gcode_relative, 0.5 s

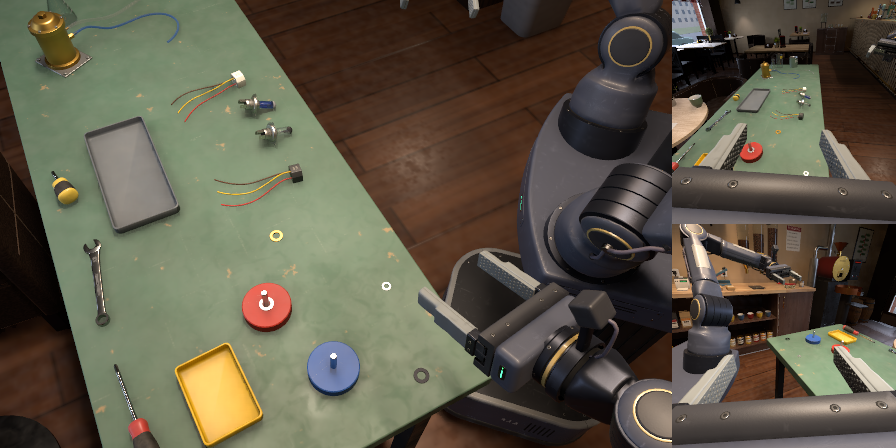R 410 -86 268, -28 95 -14, 95 29 14, 110. L 281 449 299, 80 -55 -25, -59 -80 -14, 82. Camera 323 769 833, 17 -54 -82, -95 -30 0

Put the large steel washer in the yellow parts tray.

T1 G91 G1 X0.0 Y-0.4 Z0.6
T2 G91 G1 X76.8 Y-9.4 Z-55.6 A0.3 B11.3 C15.2 S35.4
